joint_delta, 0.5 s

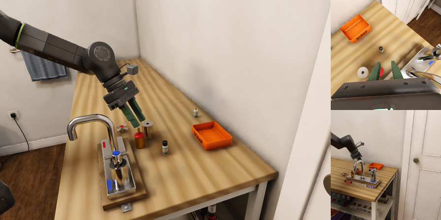R joints 35 35 85 -30 42 -116, 465 -444 947, 9 -47 -88, -98 -19 0, 30. Torso joints 378. Camera 22 -834 1262, 76 49 -44, 52 -85 -5

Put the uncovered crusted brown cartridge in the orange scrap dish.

R443411680342442707500
